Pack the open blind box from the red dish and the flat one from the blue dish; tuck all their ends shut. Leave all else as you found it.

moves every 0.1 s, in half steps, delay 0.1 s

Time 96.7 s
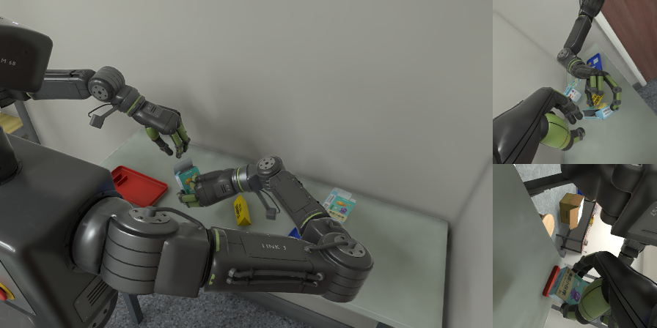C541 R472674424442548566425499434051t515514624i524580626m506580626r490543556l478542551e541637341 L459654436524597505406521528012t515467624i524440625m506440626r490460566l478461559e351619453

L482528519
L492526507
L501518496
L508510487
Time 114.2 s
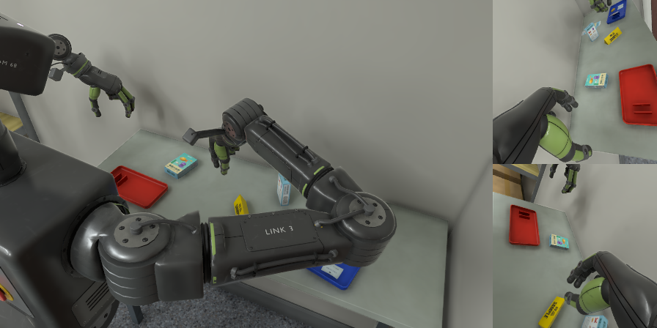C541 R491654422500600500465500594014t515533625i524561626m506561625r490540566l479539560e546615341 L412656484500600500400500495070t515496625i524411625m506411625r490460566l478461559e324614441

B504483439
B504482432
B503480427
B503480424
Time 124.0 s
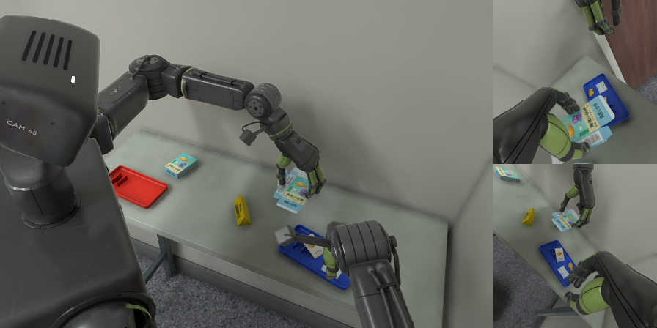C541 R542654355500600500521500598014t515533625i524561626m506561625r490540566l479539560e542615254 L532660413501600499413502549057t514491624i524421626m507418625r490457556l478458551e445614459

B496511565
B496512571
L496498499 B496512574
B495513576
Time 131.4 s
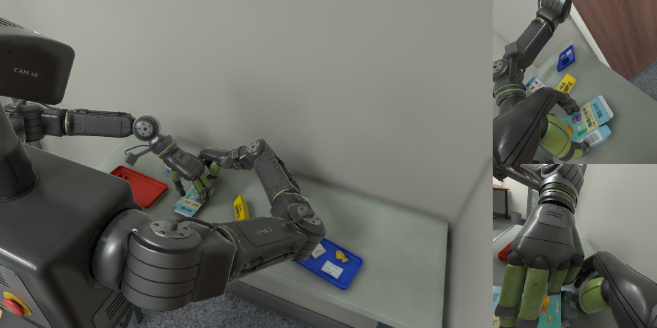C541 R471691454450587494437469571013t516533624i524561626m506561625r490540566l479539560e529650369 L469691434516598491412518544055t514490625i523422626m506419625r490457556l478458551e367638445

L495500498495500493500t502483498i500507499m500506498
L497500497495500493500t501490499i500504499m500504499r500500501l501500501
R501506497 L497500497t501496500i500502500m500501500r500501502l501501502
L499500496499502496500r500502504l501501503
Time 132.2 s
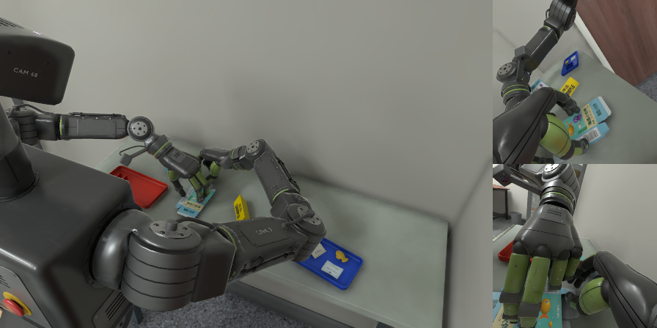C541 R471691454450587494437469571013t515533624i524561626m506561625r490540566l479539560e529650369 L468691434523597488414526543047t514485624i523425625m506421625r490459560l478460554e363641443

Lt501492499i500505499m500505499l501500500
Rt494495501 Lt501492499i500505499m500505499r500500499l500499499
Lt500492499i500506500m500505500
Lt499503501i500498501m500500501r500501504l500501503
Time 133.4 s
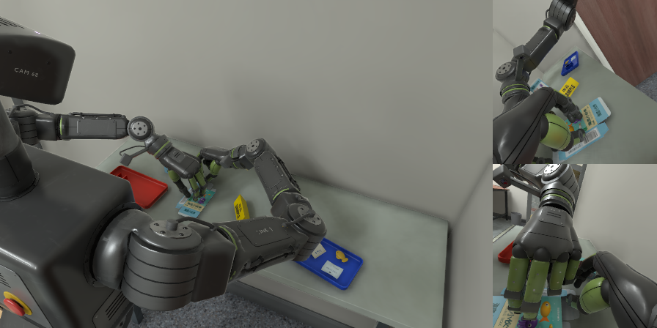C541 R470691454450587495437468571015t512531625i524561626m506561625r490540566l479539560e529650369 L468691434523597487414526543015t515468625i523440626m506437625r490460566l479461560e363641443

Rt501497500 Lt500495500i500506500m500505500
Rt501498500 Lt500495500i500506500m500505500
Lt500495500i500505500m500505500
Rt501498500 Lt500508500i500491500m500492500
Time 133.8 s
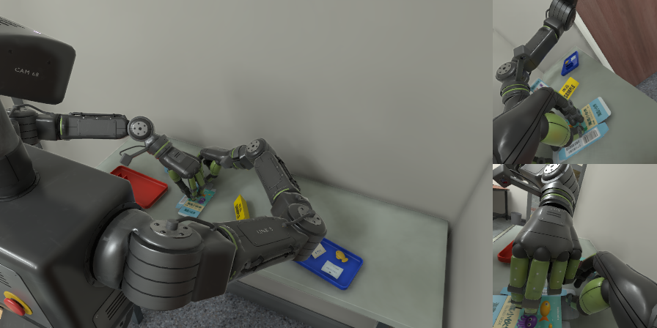C541 R471691454450587495437468571015t513531625i524561626m506561625r490540566l479539560e529650369 L468691435523597487414526543003t515462625i523446626m506443625r490460566l479461560e363641443

L501498497501500502500t500522500i501478500m500479500
Rt502498501 L501498497504500505500t500533500i502469500m500473500
Rt502499501 L502498499504500505500t500527500i500476500m500474500
R499500498 L501498497502500506500t500516499i499482499
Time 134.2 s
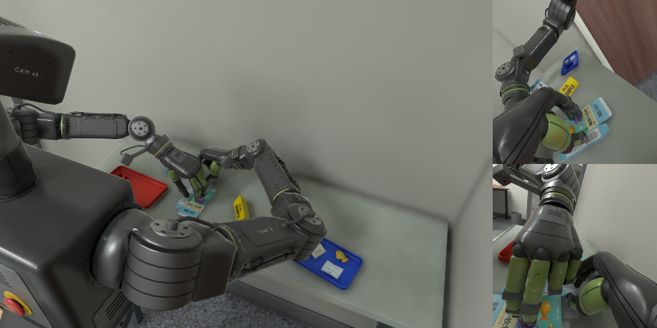C541 R471691454450587494437469571015t514531624i524561626m506561625r490540566l479539560e529650369 L468691435521597489413524544037t515480625i525428626m506426626r490460566l479461560e364640444

L501498497502500506500i499491499
L503496497504498505500
hold
L502498499501500504500
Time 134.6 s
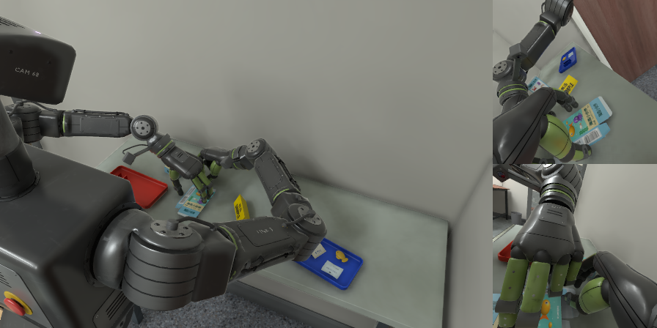C541 R471691454450587494437469571014t515532625i524561626m506561625r490540566l479539560e529650369 L469690435517598491412520543069t515495624i524411626m506411626r490460566l479461560e366639445

L502498499502500506500
L502498499504500505500
L501498497504500505500
L501498497502500506500
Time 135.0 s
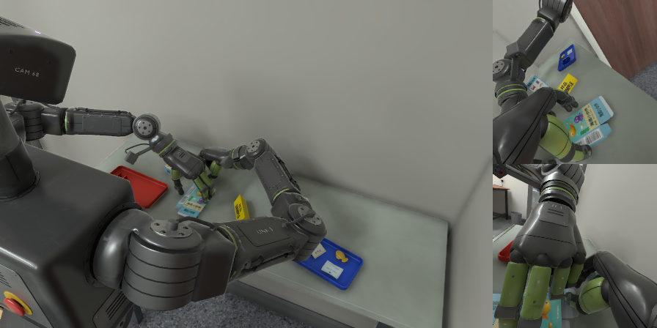C541 R471691454450587494437469571014t515532625i524561626m506561625r490540566l479539560e529650369 L469691435514599493412516544070t515495624i524411625m506410626r490460566l479461560e367637445

L501498497502500506500
Rt500499500 L502498499504500505500
R497504499 L504496499503500503500
R497508499 L501498497501498504500
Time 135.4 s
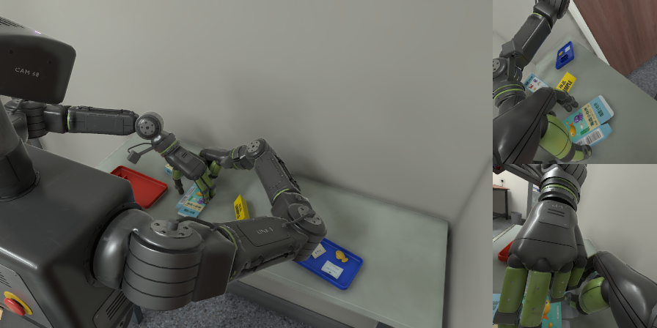C541 R471691454450587494437469571014t515532625i524561626m506561625r490540566l479539560e529650369 L469691435510599495411511544070t515495624i524411625m506410626r490460566l479461560e369636446

Rt499498500 L499506498
L500512500
R497504497t498497501 L500512500
Rt497497501 L499508498
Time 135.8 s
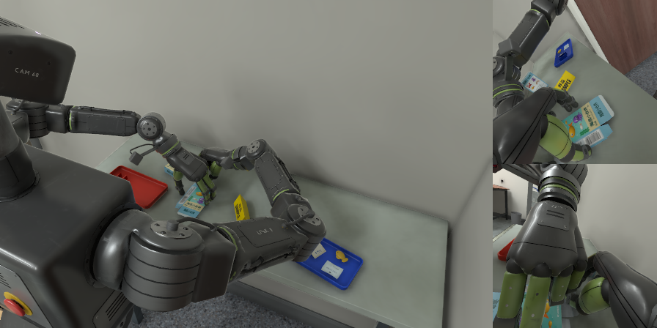C541 R471692454450587494437469571013t517533624i524561626m506561625r490540566l479539560e529650369 L470692435508600496410509543070t515495624i524411625m506410626r490460566l479461560e371636446

hold
Rt497496501
hold
hold
R497508499 L497506499501502504500t500493500i500505500m500505500
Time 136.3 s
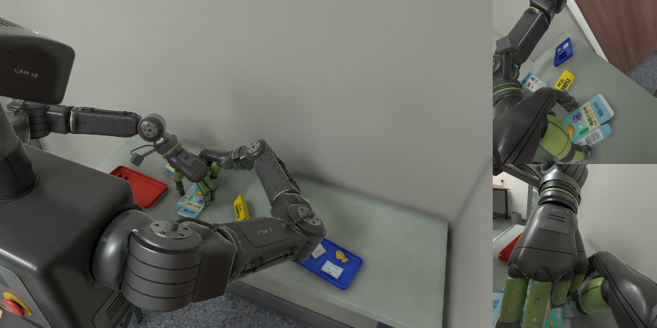C541 R471691454450587494437469571013t516534624i524561626m506561625r490540566l479539560e529650369 L470692435508600496410509543070t515496624i524411625m506410626r490460566l479461560e371636446

R497510499t497495501 L497506499505500507500
L499504498t500493500i500505500m500505500
Li500505500m500505500
R497510499 Lt500494500i500505500m500505500
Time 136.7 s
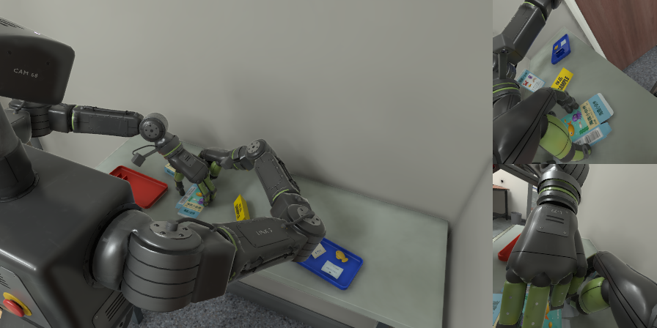C541 R471691454450587494437468571013t516533624i524561626m506561625r490540566l479539560e529650369 L470693435504600498410505543063t515494624i524415625m506415626r490460566l479461560e372635446

Rt496494501 Li500505500m500500499
Lt500498500i500501500m500501499
L497502499496500495500t500491500i500503500m500504499r500500499l500500499
Rt495493501 L496500499495500491500t501484499i499507499m500508499r500500497l500500497
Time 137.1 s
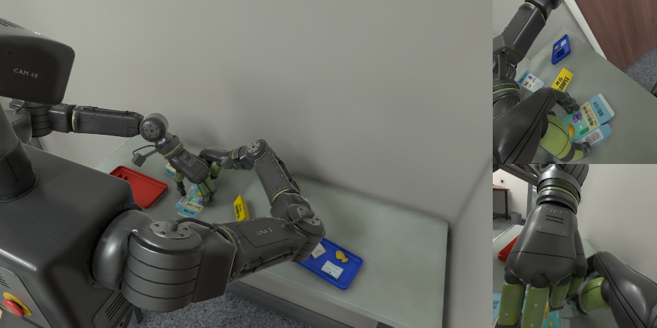C541 R471691454450587494437469571013t516534624i524561626m506561625r490540566l479539560e528650369 L470693435505600498410505543059t515492624i524419626m506416625r490460566l479461560e373635446

L496500499494502489500t501477498i499510499m500510499l501500497
L496500499494502489500r500500497
Rt495493501 L496500499494500489500r500500497l501499498
L496500499496500489500l500500498
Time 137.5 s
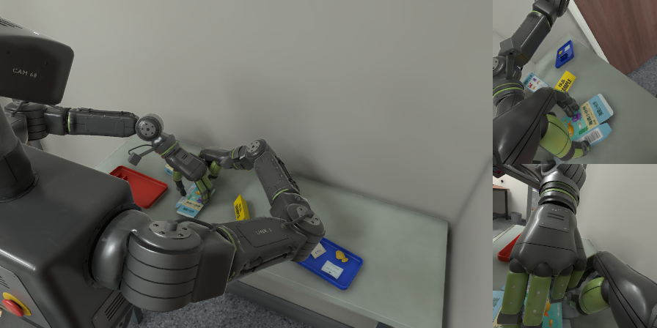C541 R471691454450587494437469571013t516533624i524561626m506561625r490540566l479539560e528650369 L469692435512599494411513543052t515489624i524419626m506425624r490460563l479461557e370637446

Rt494493501 L497502499495500487500r500500497l500500498
L497502499493500488500r500500497l500500498
hold
Lt501481497i499510499m500504500r500499497l500499498
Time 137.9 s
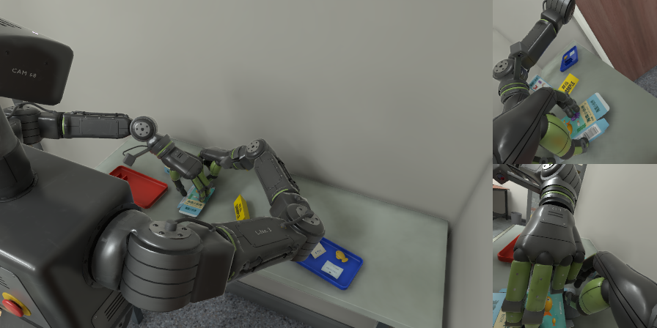C541 R471691454450587494437469571013t515533624i524561626m506561625r490540566l479539560e528650369 L469692435519598491412521542037t515478624i523426625m506426624r491460559l479460554e366640444

L501500496499502498500t501486497i500510499m500509499l500499498
L499498498t500490498i500510499m500510499
Rt495492502 Lt500492498i500509498m500509498r499499499l500499499
Lt498507503i501500501m500501502r499501509l500502508
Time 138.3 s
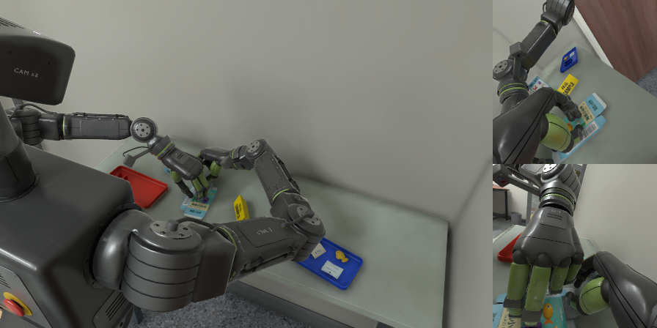C541 R471691454450587494437468571013t515533624i524561626m506561625r490540566l479539560e528650369 L469692435520597490413522543010t516461621i523438624m506435623r491459557l479459552e365641444

L499498498t499508504i501499502m500500503
Lt499507504i501499502m500500503
Lt500500502i500503501m500504501
Rt496491501 Lt500496501i500505500m500506500
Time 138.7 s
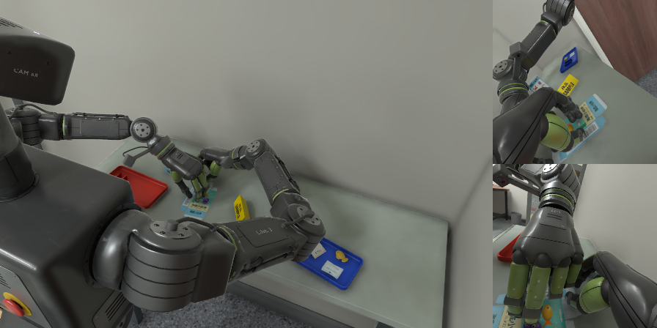C541 R471691454450587494437468571013t515533624i524561626m506561625r490540566l479539560e528650369 L469692435520597490413523543015t515467624i524438625m506437626r490460566l478461560e365641444

Lt500495500i500505500m500506500
Lt500494500i500506500m500506500
Rt496490501 Lt500494500i500506500m500506500
Lt500511500i500490500m500490500
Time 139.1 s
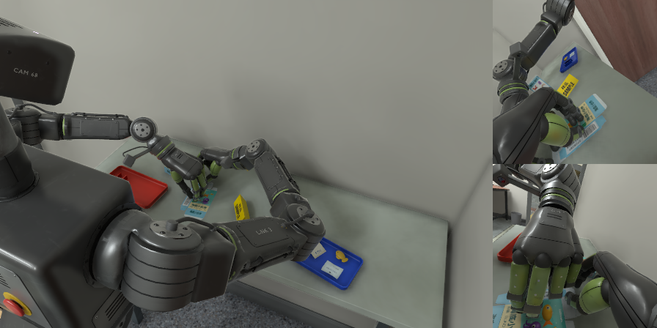C541 R471691454450587494437468571013t515533624i524561626m506561625r490540566l479539560e528650369 L469692435520597490413522543003t515462625i524444626m506444626r490460566l478461560e365641444

L503498497501496504500t500525499i500478500m500479499
L505498496503494508500t500537499i500471500m500472500e509482507
L503498497503496508500t500536498i500475500m500475500
Rt496490502 L501500497503496508500t500530497m500485500
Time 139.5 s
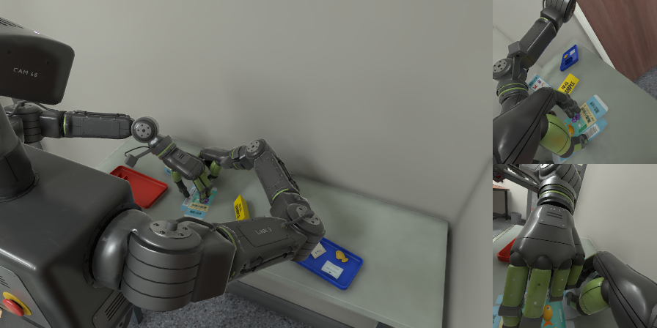C541 R471691454450587495437468571013t515533624i524561626m506561625r490540566l479539560e528650369 L470691435517598492411519541049t516486625i524421626m507422626r490460566l478461560e366639445

L503500497503494508500t502515498
L503500497504494505500t500506499
L505496496504494505500t501495501
L505496496503494508500t501491502
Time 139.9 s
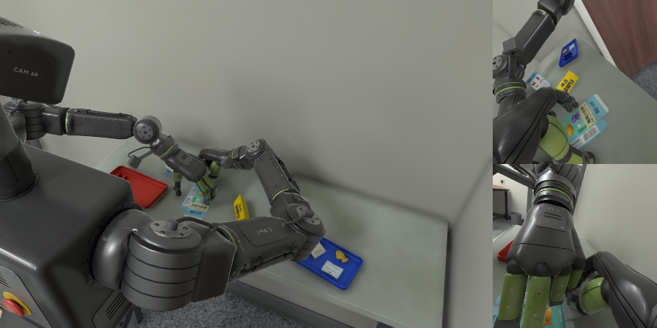C541 R471691454450586495437468571014t515533624i524561626m506561625r490540566l479539560e528650369 L470692434512599495408513538080t516506622i524411626m507411626r490460566l478461560e368636446

L505496496503496508500t500491502
L505498496502496506500t498494501
L503498497502496506500t498497500
L502496495503494508500
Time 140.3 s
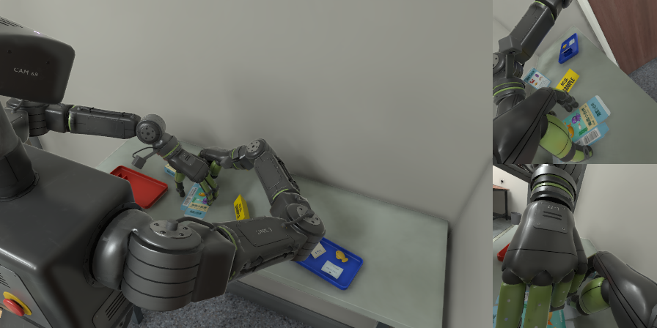C541 R471691454450586495437468571013t515533624i524561626m506561625r490540566l479539560e528650369 L471692434507600497406508534071t515496624i524411626m507411626r490460566l478461560e371634446

L504496494505494507500
L505500496504496505500
Rt497490502 L502506499
L499510498
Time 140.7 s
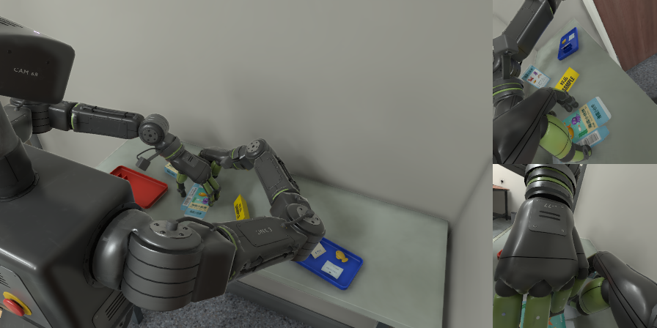C541 R471691454450586495437468571013t515533624i524561626m506561625r490540566l479539560e528650369 L472692433503600500405503531070t515496624i524411626m507411626r490460566l478461560e374633447

L499508498
L499504498
L497502499
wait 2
Lt500496500i500501499m500504499
Lt500487500i500509499m500512499
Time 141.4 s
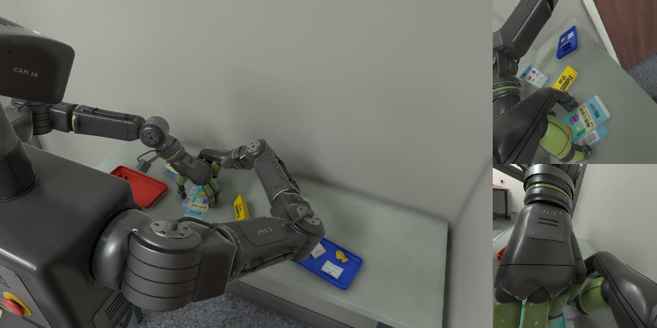C541 R471691454450587495437468571013t515533624i524561626m506561625r490540566l479539560e528650369 L472693433502600500405502531070t515496624i524411626m507411626r490460566l478461560e374633447

Li500510500m500512500
Lt500497500i500503500m500503500
Lt501493500i499500500m499503499r500499499l501500499
Lt501485499i499503500m499506498r500500497l501500497
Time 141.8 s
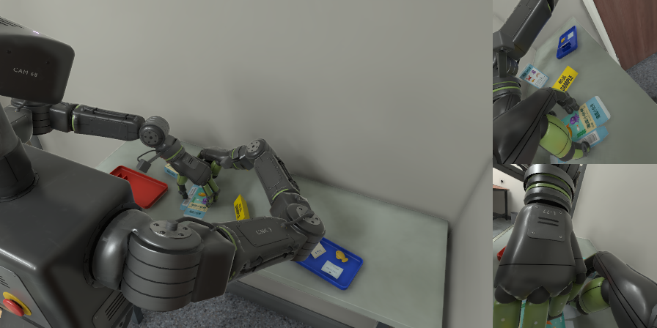C541 R471691454450587495437468571013t515533624i524561626m506561625r490540566l479539560e528650369 L472693433502600500405502531058t515491624i524419626m507417626r490460566l478461560e374633447

Lt501480498i499506500m499509498
Lr500500497
Lr500500497l501499497
Rt496489501
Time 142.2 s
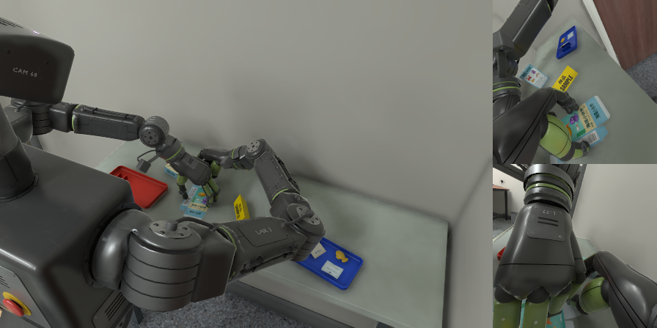C541 R471691454450587495437468571013t515533624i524561626m506561625r490540566l479539560e528650369 L472693433502600499405502531058t514490624i523418626m506416625r490460563l479461557e374633447

L500502500500500500500r500500497
Lr500499497l500500498
hold
Lr500499497l500500498
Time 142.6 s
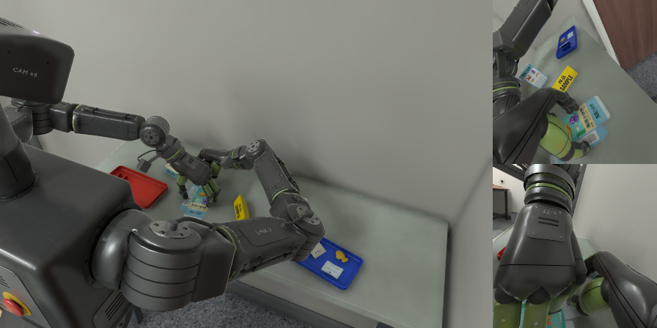C541 R471691454450587495437468571014t515532624i524561626m506561625r490540566l479539560e528650369 L472693433502600499405502531058t515490624i523418626m506416625r490460559l479460554e374633447

L500502500499500496500
L498500501498500494500
Rt497490502 L498500501498500494500r500499499l500499499
L498500501497500492500
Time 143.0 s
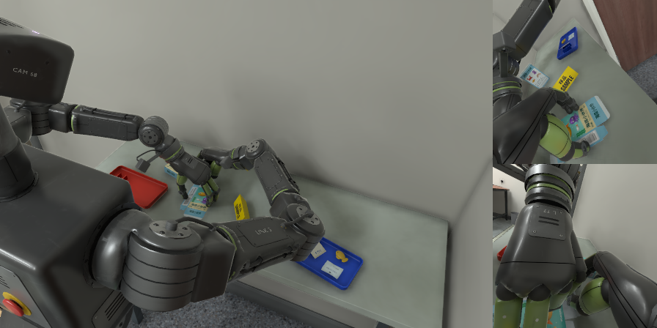C541 R471691454450587495437468571014t515532624i524561626m506561625r490540566l479539560e528650369 L472693433504600498405504531058t515490624i523418626m506416625r490459557l479460552e373634447

L498498501497500492500
L496498501499500492500r500499499l500499499
L496498501499500492500e487502498
L498500501497500492500e487502498
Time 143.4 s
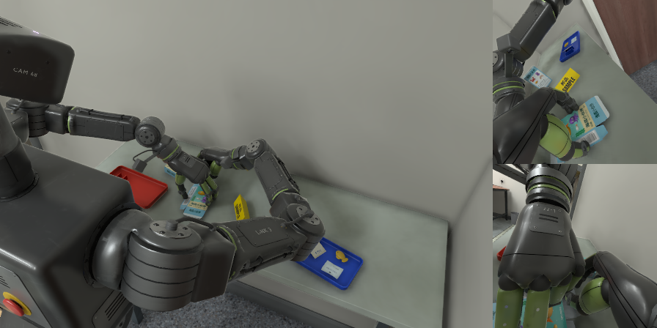C541 R471691454450587495437468571014t515533624i524561626m506561625r490540566l479539560e528650369 L471692433509600497405509531057t515489624i523418626m506416625r490458556l478459551e371635446

L498500501498500494500
hold
hold
hold
